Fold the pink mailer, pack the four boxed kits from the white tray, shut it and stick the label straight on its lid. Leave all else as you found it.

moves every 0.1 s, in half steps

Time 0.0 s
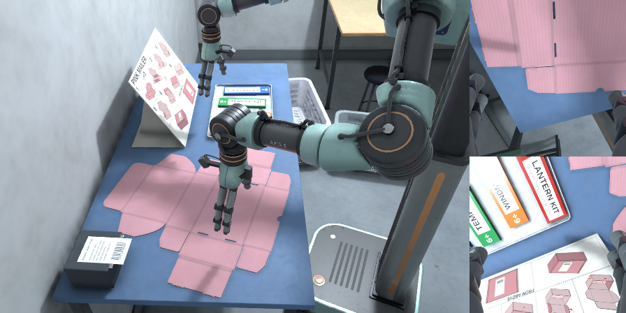C540 R484663543500600500458500409126t500425646i512574647m488574647e559575543 L501672411500600500542500591126t500575645i512426647m488426647e565592368

R506496501t500501500i500499500m500499500 L502498502t500499500i500501500m500501500
R506502507496504501500t500509500i500491500m500491500e513528501 L497500507502514502500t500491500i500509500m500509500
R510510516490508502500t500512500i500488500m500488500e530566504 L489506515504534501500t500488500i500512500m500512500
R517516523486510503500t500511500i500489500m500489500e531568509 L484510522504546501500t500489500i500511500m500511500
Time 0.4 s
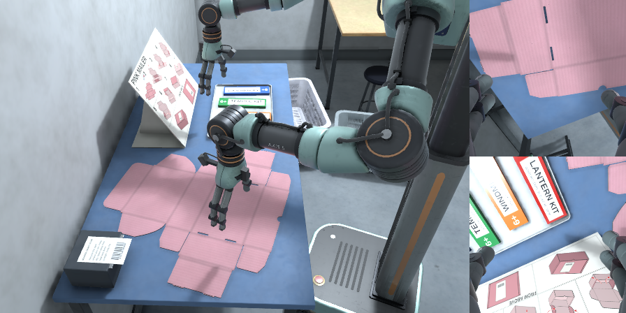C540 R485665545499600495455495411112t500435646i512564647m488564647e561582543 L499673412500600502556498583112t500565646i512436647m488436647e565595370

R520516526485512505500t500508499i500490499m500490499 L480512529507556503500t500492500i500511500m500511500
R526516531483514506500t500507500i500489500m500489500 L478514538509568504500t500493500i500511500m500511500
R532518532483512506500t500506500i500489500m500489500 L476516547510576506500t500494500i500511500m500511500
R530514532483510506500t500506500i500488500m500488500 L479514552510578506500t500494500i500511500m500511500
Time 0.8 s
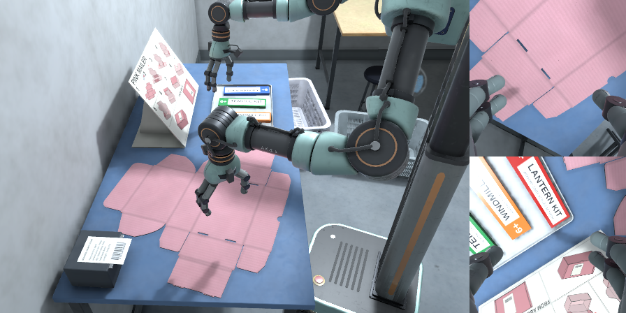C540 R490669551494598483448483417091t500443646i512551647m488551647e570596546 L493676421500600509589496544091t500557646i512449647m488449647e565606379

R532514532485510505500t500507500i500489500m500489500 L480512558512578506500t500494500i500511500m500511500
R534512531487510507500t500508500i500489500m500489500 L482510564512580506500t500493500i500511500m500511500
R537508528487508507500t500508500i500488500m500488500 L483508569512580508500t500492500i500511500m500511500
R539504526487506507500t500509500i500488500m500488500 L485506571512578509500t500491500i500512500m500512500
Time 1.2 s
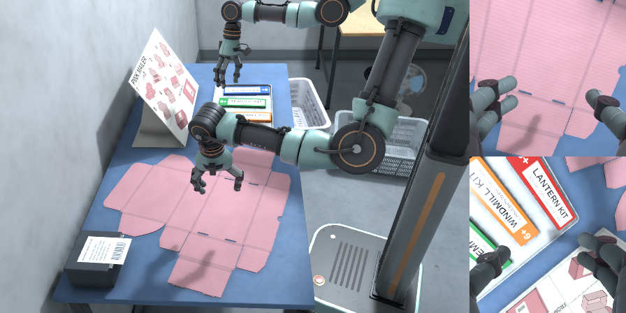C540 R496671558488596474443472423069t500452646i512538647m488538647e579606549 L489679436504598517599499486070t500549646i512461647m488461647e561615393

R543504525489504507500t500509500i500488500m500488500 L487502577514578509500t500491500i500512500m500512500
R544502523491504506500t500509500i500488500m500488500 L488498581517578511500t500491500i500512500m500512500
R543498519493502506500t500510500i500488500m500488500 L490494582517576513500t500491500i500513500m500513500
R545496517493500506500t500512500i500494500m500494500 L493492586517576513500t500489500i500506500m500506500
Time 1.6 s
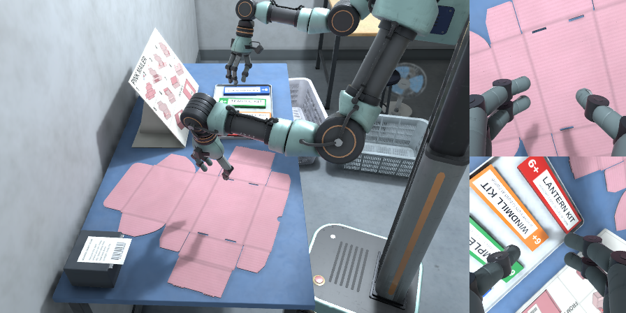C540 R505672562483593468443464426044t500463646i512524647m488524647e589615551 L486679453509596526575511435045t500538646i512476647m488476647e557620408

R546494514494500508500t500512500i500495500m500495500 L495488587518576514500t500488500i500506500m500506500
R548494514495498507500t500513500 L496484591518576516500t500487500
R547490510495496505500t500504499i500495499m500495499 L498480591518576516500t500496499i500504499m500504499
R547488508497496505500t500511496i500490497m500490497 L500476592520576516500t500488496i500510497m500510497
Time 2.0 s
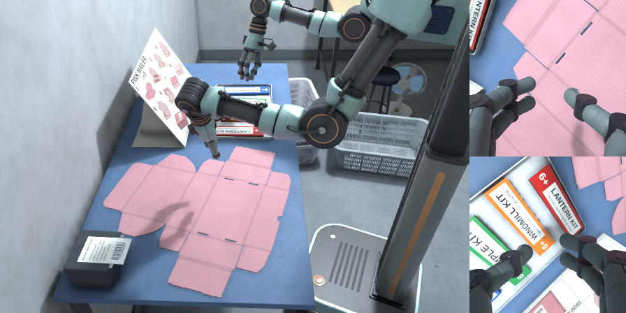C540 R515670564479591465446459426027t500475645i512519646m488519646e599621553 L485676473515593533526528408029t500526646i512480647m488480647e552622424

R546488504497496505500t500503499i500498499m500498499 L502472592520574518500t500497499i500502499m500502499
R548488502497496505500t500509498i500496499m500496499 L504468591521574520500t500490498i500505499m500505499
R548486502497496505500t500499502i500505502m500505502 L508466590523574519500t500501501i500495501m500495501
R547486500497494505500 L510464590523572519500t500501501i500496501m500496501
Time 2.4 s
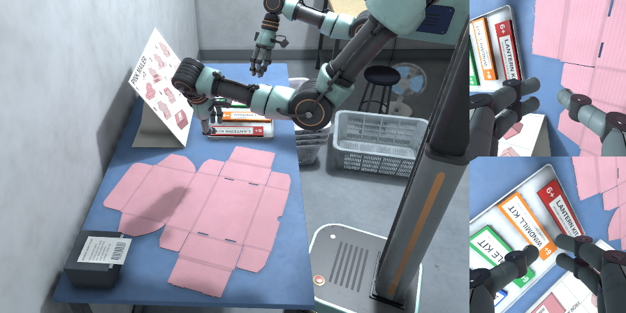C540 R525667565476590463450456425019t500481644i512517646m488517646e609625553 L486669493522590538471543414019t500519644i512483646m488483646e548620439

R536488498497494505500 L508470570518558516500
Ri500502500m500502500 L504484534508530508500
Rt500499500 L501496506502506502500
hold
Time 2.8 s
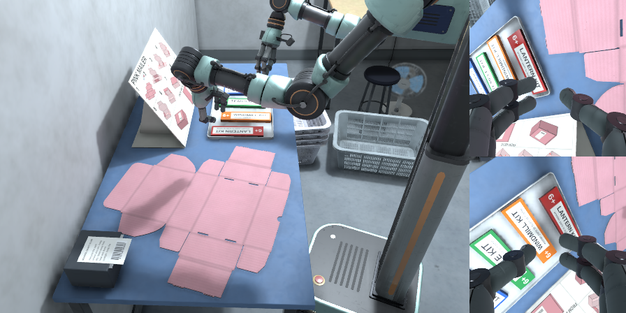C540 R528666565476589461453454425024t500479645i512520647m488520647e614626554 L487667501524589538452545425024t500521645i512480646m488480646e546618446

R502498498
hold
hold
R506498501 L506496499
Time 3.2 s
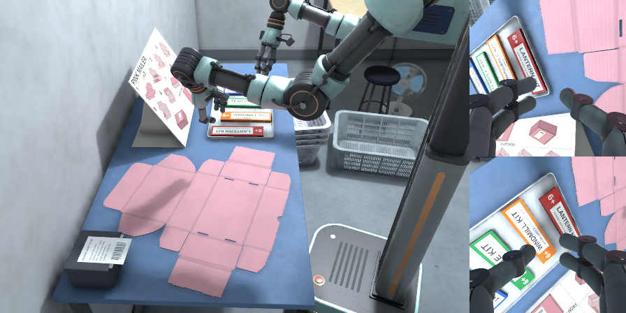C540 R528666565476589461453454425025t500478645i512520647m488520647e614626554 L487667500524589538453546425024t500521645i512480646m488480646e546618446

hold
hold
hold
B500503502
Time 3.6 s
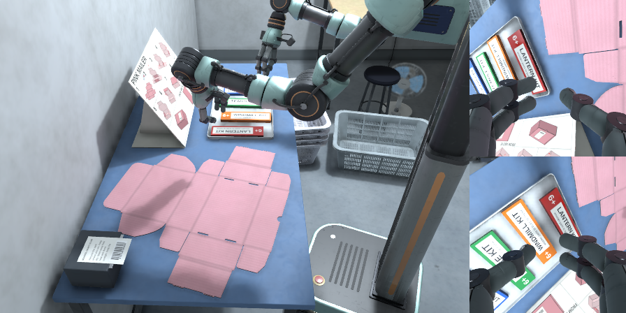C540 R528666565476589461453454425025t500478645i512520647m488520647e614626554 L487666500524589538453545425024t500521645i512480646m488480646e546618446

B499513509
B497527519
B496541528
B495551535
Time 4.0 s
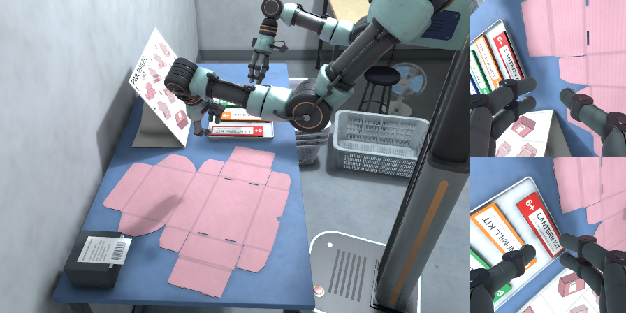C540 R519667547478589459457454422025t500478645i512520647m488520647e607626543 L482666480522589539457545421024t500521645i512480646m488480646e545618432

B494557539
B492562543
B493559542
B494554538
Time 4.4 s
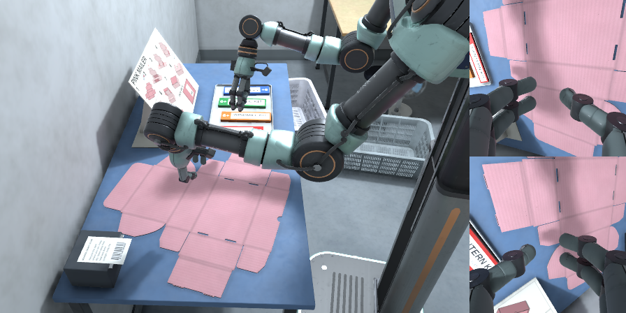C540 R504666506484589458467455417025t500478645i512520647m488520647e592626516 L475667435517589543468546417024t500521645i512480646m488480646e544619398

B495546533
B496536525
B497522516
B499508506
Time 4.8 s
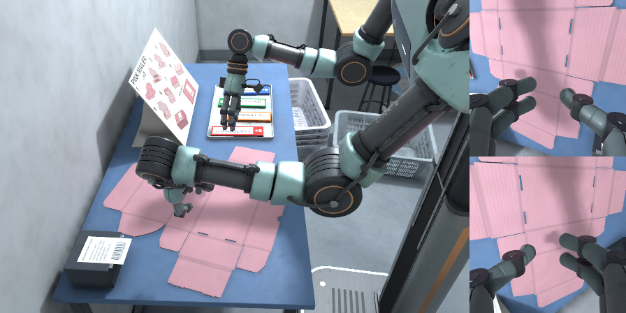C540 R498666484487589457473455415025t500478645i512520647m488520647e584626498 L475667412514589544473546415024t500521645i512480646m488480646e546618376

hold
hold
hold
hold
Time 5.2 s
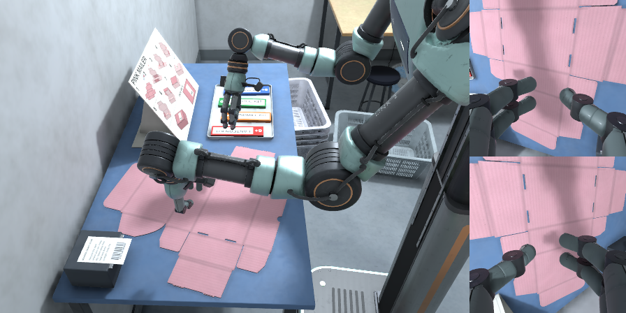C540 R498667488486589456473454416025t500478645i512520647m488520647e584626498 L475666415514589543473545415024t500521645i512480646m488480646e545618376

hold
hold
hold
hold
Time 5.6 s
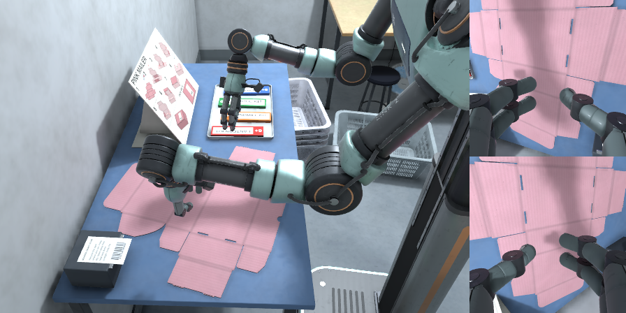C540 R498666486486589456473454415025t500478645i512520647m488520647e584626498 L475666413514589543473546415024t500521645i512480646m488480646e546618376

hold
R502500500 L502500500
R502508498e496510501 L502510498e496510501
R502524498e496526501 L502524498e496526501
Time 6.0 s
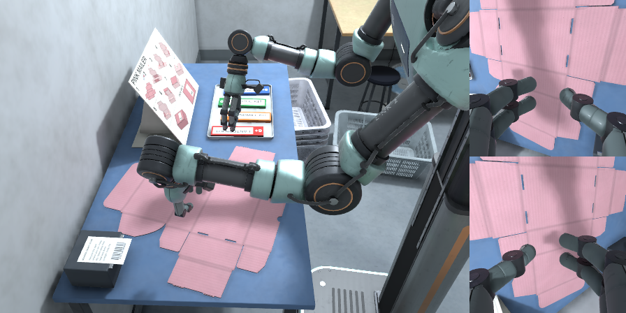C540 R498668486486589456473454415025t500478645i512520647m488520647e584627498 L475668413514589543473545415024t500521645i512480646m488480646e545619376

R502540500e498540500 L502540500e498538500
R502550502e498542500 L502548502e498542500
R502550502e498542500 L502548502e498540500
R502544500e498542500 L502544500e498540500
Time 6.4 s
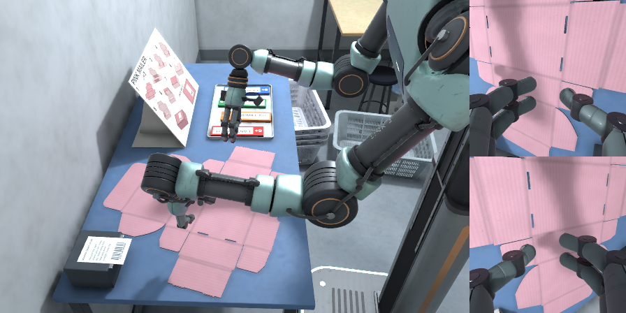C540 R498679486486589456473454415025t500478645i512520647m488520647e584636498 L475679414514589543473546415024t500521645i512480646m488480646e546628376

R502534500e496540501 L502534500e498540500
R502522500e496538501 L502522500e496536501
R502506500
L502498500
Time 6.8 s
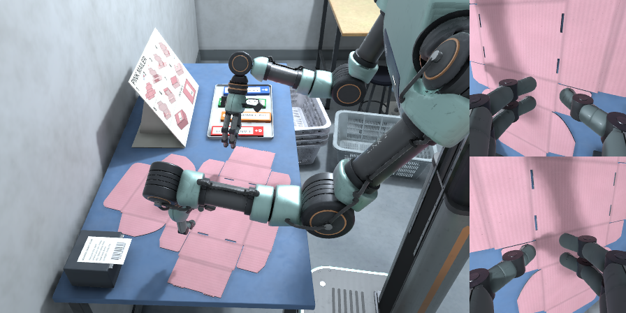C540 R498683486486589456473454415025t500478645i512520647m488520647e584643498 L475683414514589543473546415024t500521645i512480646m488480646e545635376

hold
hold
hold
R500546500 L500546502
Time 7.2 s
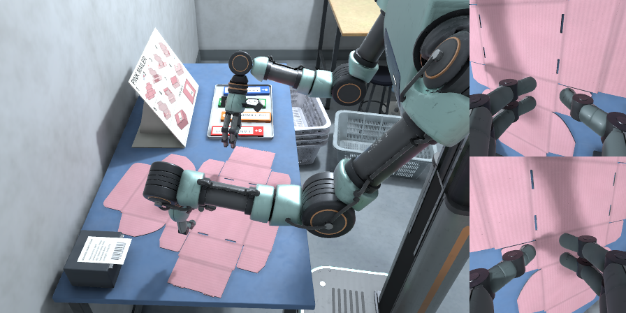C540 R498684486486589456473454415025t500478645i512520647m488520647e584643498 L475684413514589543473545415024t500521645i512480646m488480646e545635376

R498590502 L497590505500502500500
R500600502500502500500 L497598505
R498584502 L497582503
R500566502 L500566502
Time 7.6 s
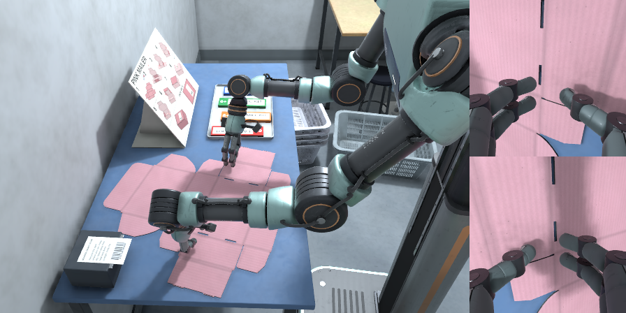C540 R498704487486589456472454416025t500478645i512520647m488520647e584643498 L474704414515589543473546415024t500521645i512480646m488480646e542633378

R502546500 L502546502
R504524499 L502522500
L502506500
Lt500501501
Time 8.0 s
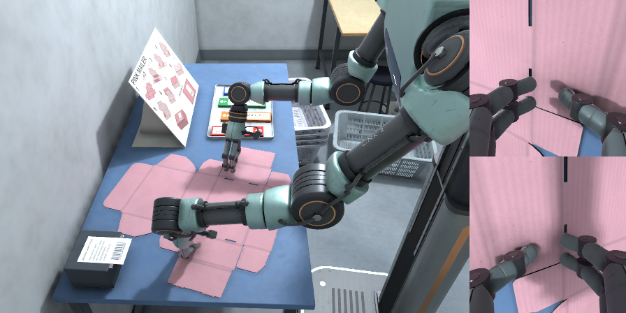C540 R498709487486589457472454415023t500480645i512520647m488520647e583643498 L474709414514589543472545415023t500520645i512480646m488480646e540632378

Rt500498501 Lt500502501
Rt500497501
R502502498 L502502502
R502504498 Lt500503501
R506504499500498500500t500496502 L510502500500498500500t500504502
R508504498500496500500t500495502 L520502498500496500500
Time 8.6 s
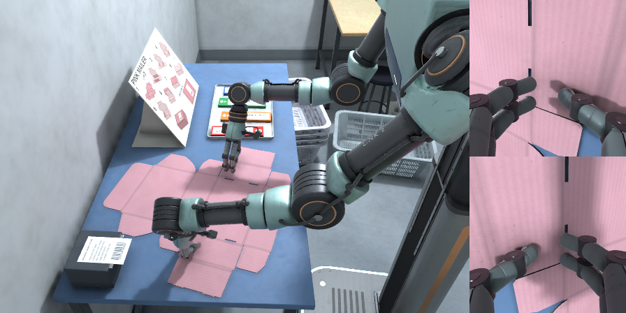C540 R498709487486589457473455415022t500481644i512520647m488520647e583643498 L474709414514589543473545415022t500520645i512480646m488480646e541632378

R512504497500492500500 L534502494500492500500t500505502
R516504496500490498500t500494502 L543502490500490498500
R520502498500490498500t500493502 L547502489502490498500
R518502498500490498500t500492503 L545504490502490498500t500506502
